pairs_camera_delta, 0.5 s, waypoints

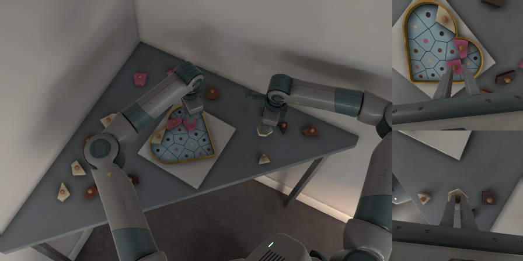R 244 -11 1479, -2 44 90, 28 -86 43, 13. L -26 -49 1484, -1 44 90, -41 -82 40, 25. Base. Camera 1374, 2 -44 -90

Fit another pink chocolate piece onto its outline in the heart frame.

R: position x=-88 y=+4 z=-29 rotation rx=+0.8 ry=-17.7 rz=-36.0 grip=-4 | L: position x=-65 y=-63 z=+25 rotation rx=+6.0 ry=-5.1 rz=-25.9 grip=+49 | base forward=+0 left=+0 turn_left=+0.0
